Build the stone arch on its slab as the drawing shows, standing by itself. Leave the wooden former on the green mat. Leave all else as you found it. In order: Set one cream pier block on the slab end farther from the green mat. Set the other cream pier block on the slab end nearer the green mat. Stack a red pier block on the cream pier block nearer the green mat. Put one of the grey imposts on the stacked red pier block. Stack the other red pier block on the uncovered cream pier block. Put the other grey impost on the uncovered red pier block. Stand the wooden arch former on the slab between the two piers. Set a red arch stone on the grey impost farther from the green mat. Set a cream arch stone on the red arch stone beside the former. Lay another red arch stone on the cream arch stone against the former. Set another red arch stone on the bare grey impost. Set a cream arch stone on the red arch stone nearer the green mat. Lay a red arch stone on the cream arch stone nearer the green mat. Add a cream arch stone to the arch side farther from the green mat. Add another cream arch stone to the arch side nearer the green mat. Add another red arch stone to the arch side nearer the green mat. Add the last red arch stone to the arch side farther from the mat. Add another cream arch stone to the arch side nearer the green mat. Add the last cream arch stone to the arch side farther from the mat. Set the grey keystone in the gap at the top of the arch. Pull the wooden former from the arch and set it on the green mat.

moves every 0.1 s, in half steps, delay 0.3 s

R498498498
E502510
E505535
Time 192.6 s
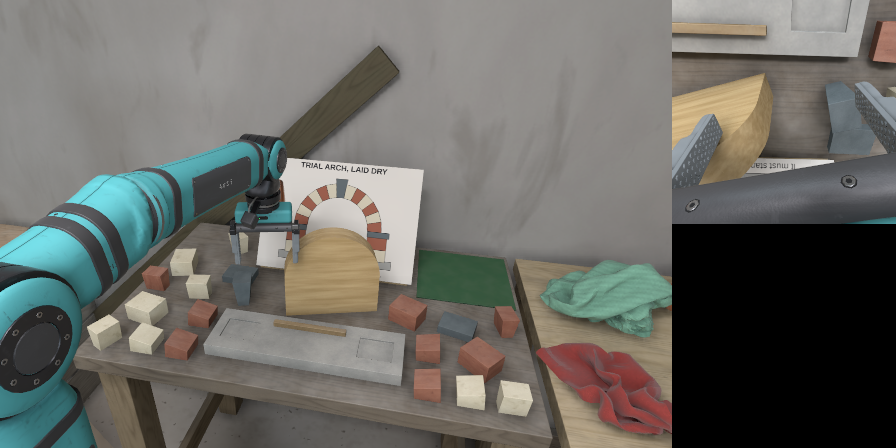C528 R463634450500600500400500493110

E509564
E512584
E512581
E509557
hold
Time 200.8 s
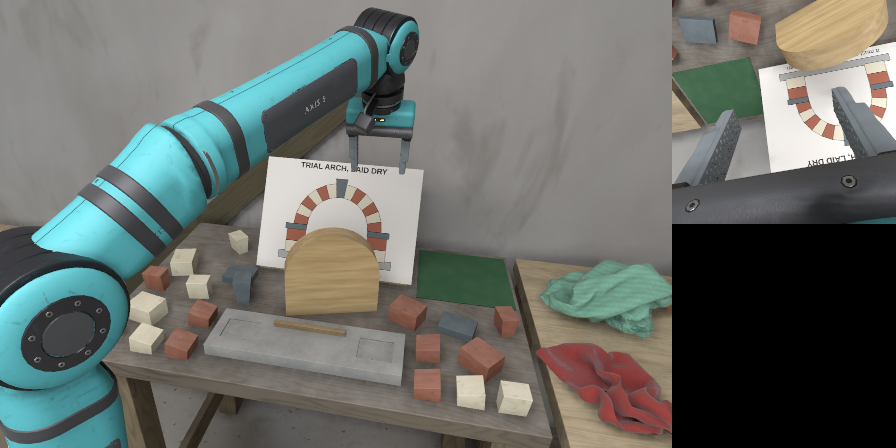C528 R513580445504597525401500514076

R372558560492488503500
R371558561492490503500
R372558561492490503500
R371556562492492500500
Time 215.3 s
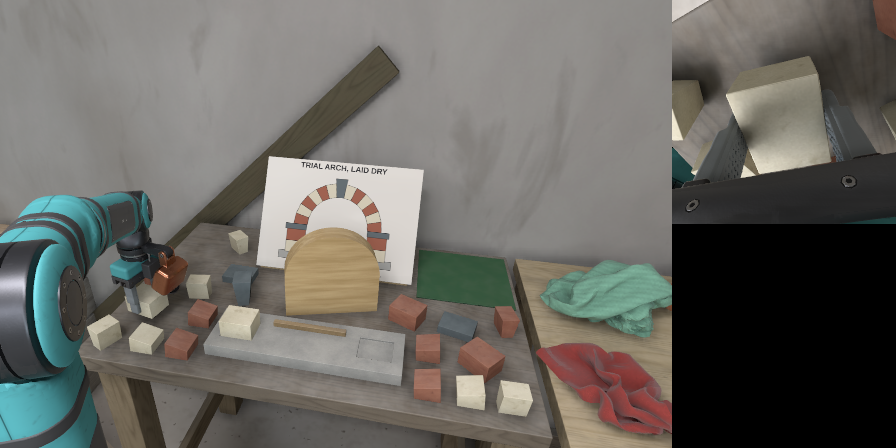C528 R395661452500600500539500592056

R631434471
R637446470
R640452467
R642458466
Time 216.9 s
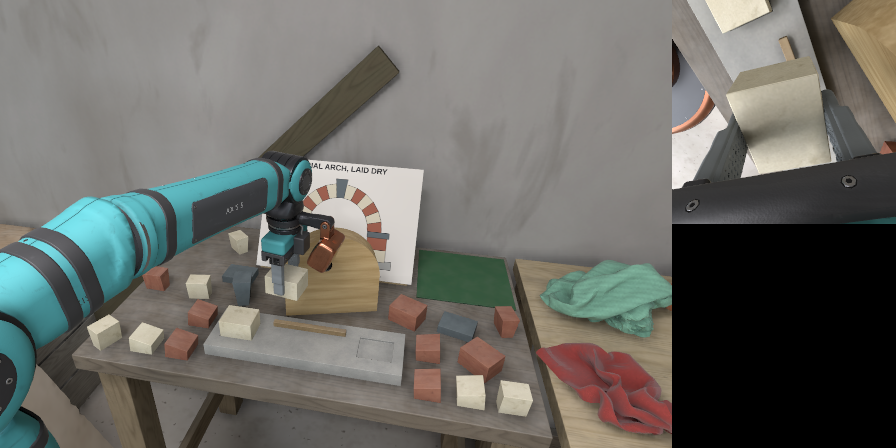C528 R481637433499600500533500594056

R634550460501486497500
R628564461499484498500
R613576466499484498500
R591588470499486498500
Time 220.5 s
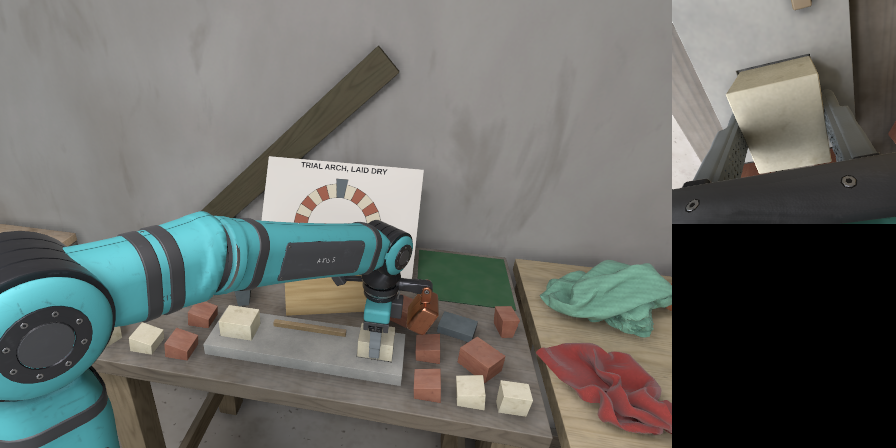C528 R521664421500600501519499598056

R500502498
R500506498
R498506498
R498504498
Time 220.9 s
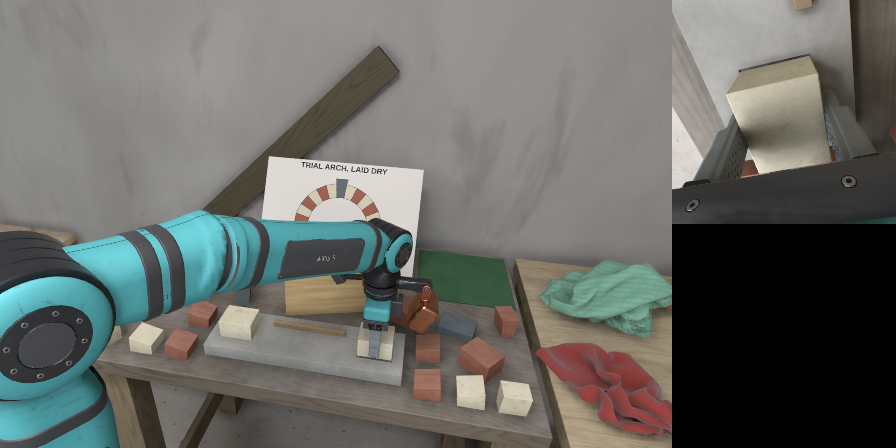C528 R521664421500600500519500598056

hold
hold
R500500498502500500516
hold
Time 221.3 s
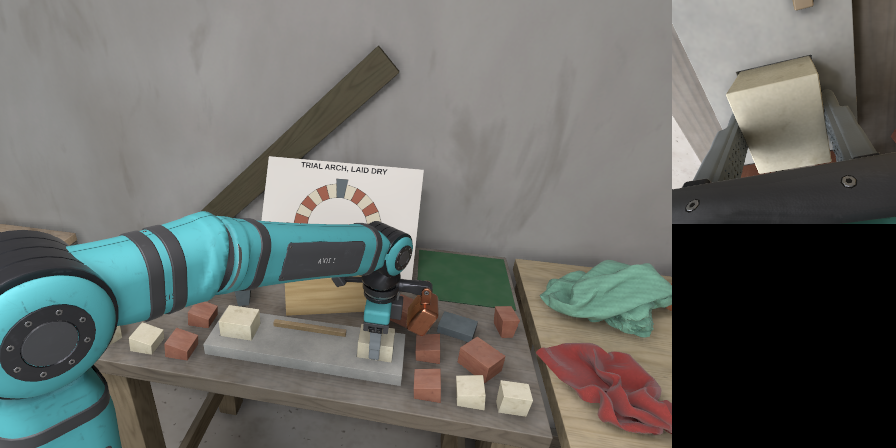C528 R521665421500600500519500598056

hold
R498498498
R498494498
R498480498
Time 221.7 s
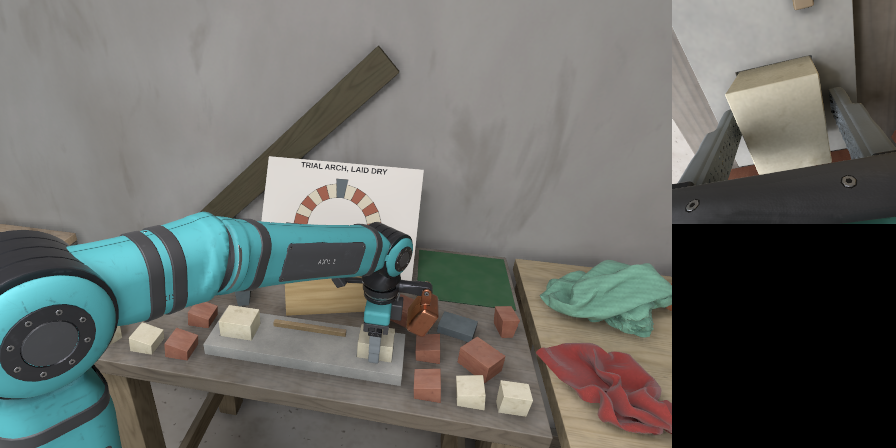C528 R521666421500600500519500598072

R502458500
R510424498500506500500
R524398497500516500504
R554386496500530500500
R584392492500542500500
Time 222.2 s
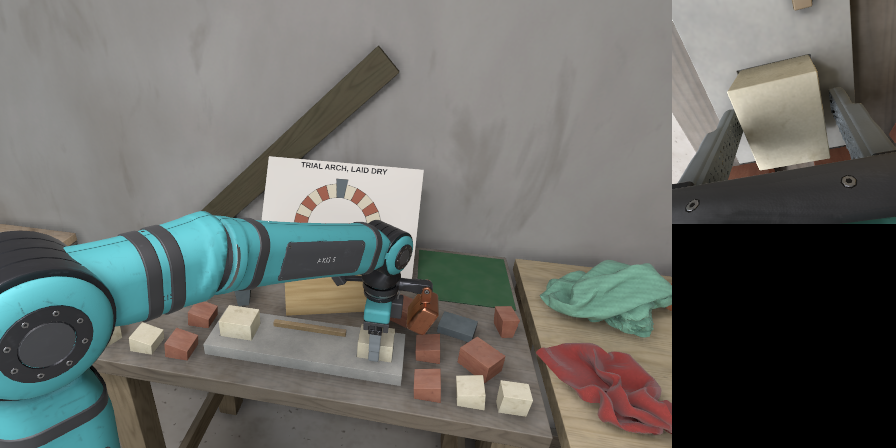C528 R521662421500600501519500598072

R615416490498548501500
R635440487498548501500
R646470488498544501500
R651496486500542500500
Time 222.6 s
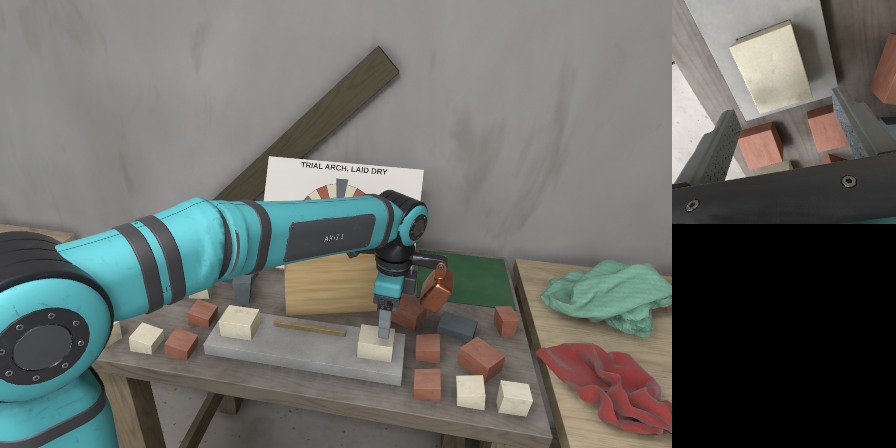C528 R530646421500600501535499594076

R648528485500542500500
R639554487499544498500
R616580489499546498500
R592592491499544498500
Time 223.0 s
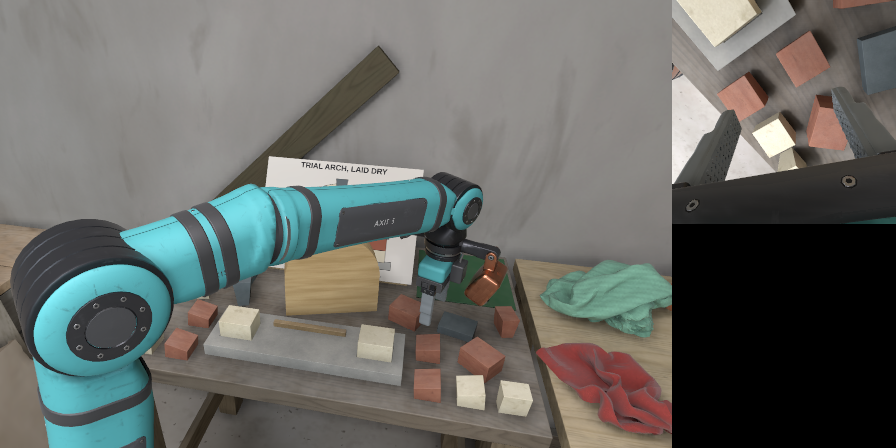C528 R553641419499600500557500582076

R560584493500536497500
R534564493500524497500
R514536496
hold
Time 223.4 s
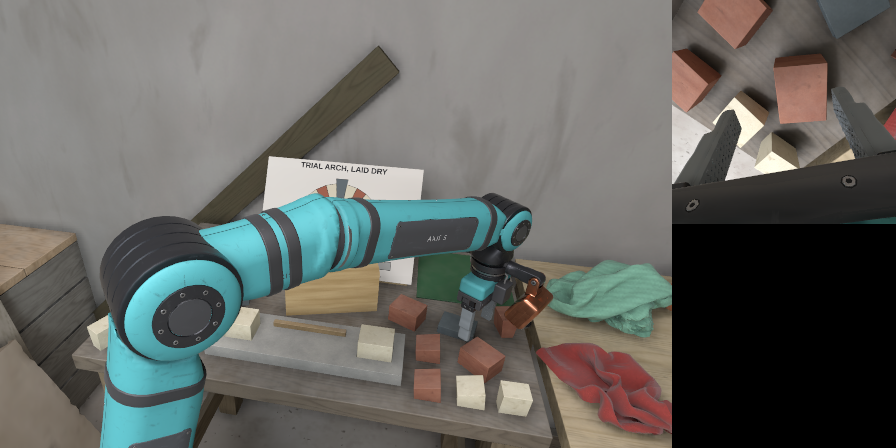C528 R572653418499600500575501566076

R500504500500502500500
hold
R498498499
hold
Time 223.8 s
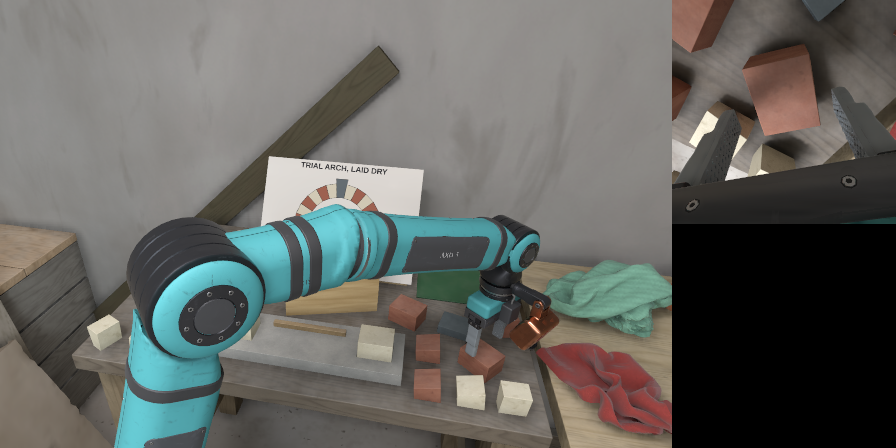C528 R575660417500600500580500560076

R500506497
R500522497
R500538497
R498546499
R497546498
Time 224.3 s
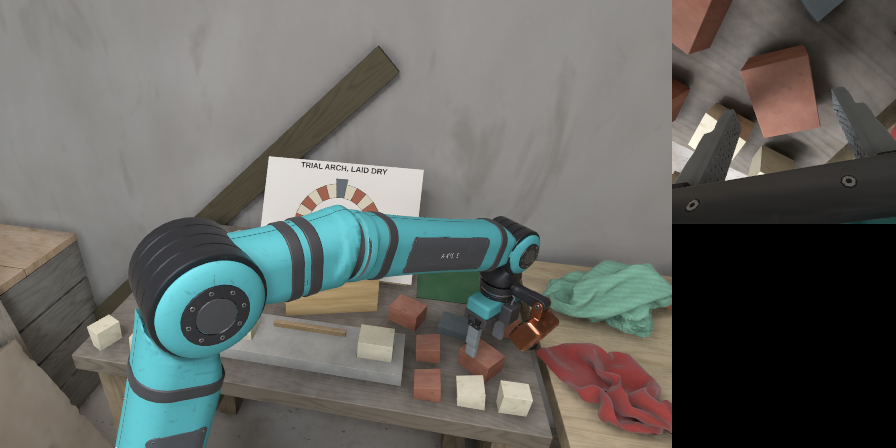C528 R575661417500600500580500560076

R497538498
R497528498
R497518498
R498510499500500500471
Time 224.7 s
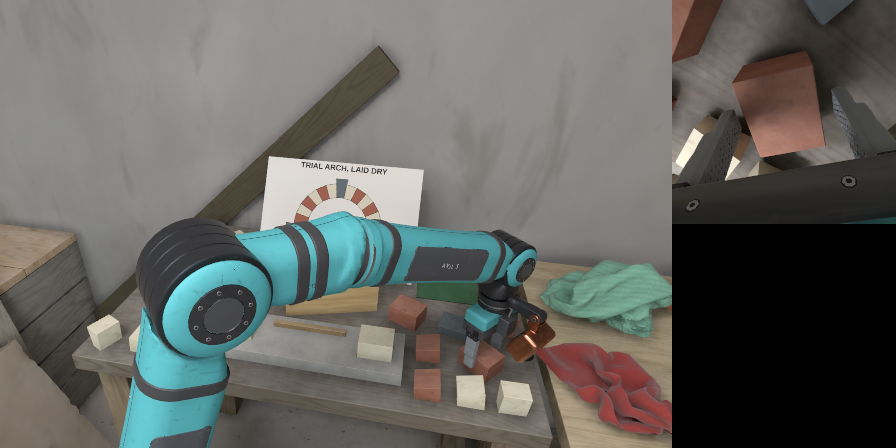C528 R575669417500600500580500560076

hold
hold
hold
R500490497
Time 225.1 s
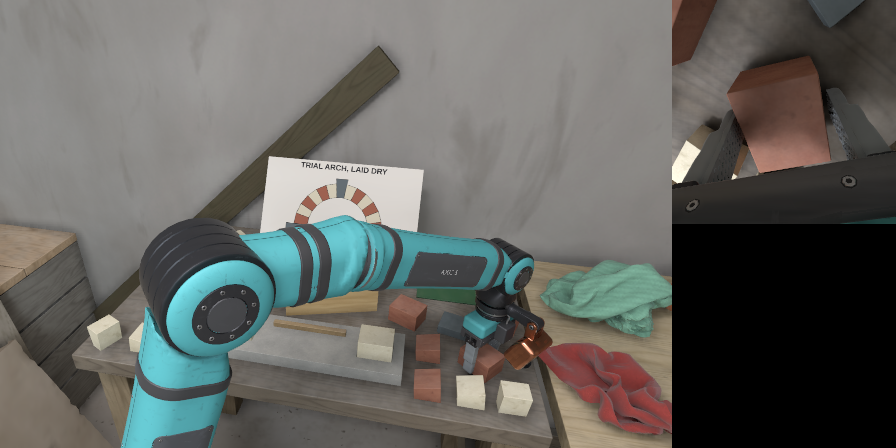C528 R575671417500600500580500560056

R498474499
R488444499
R467408500501498498500
R442384501501496498500
R420376503501490498500
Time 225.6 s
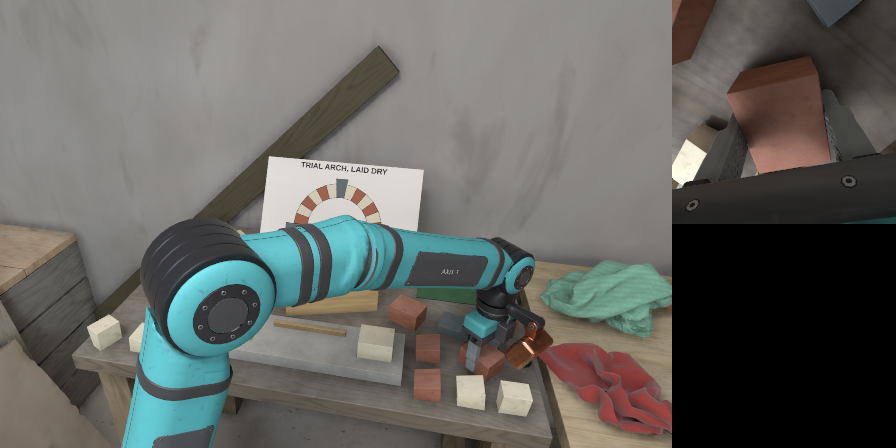C528 R575669417499600500580501560056

R402384504500484500500
R387398506500478500500
R373416507499470502500
R362434507502460501500
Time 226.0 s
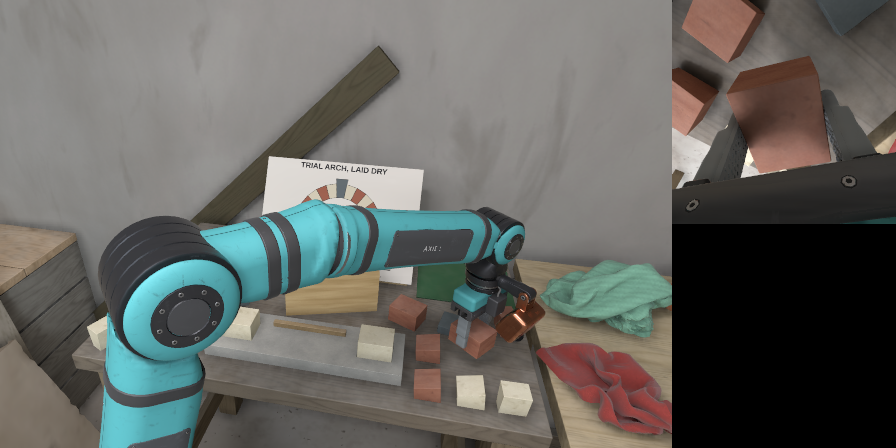C528 R564651418501600500578500563056

R356460507501448501500
R351486506501438501500
R363514507500430500500
R385544506498428501500
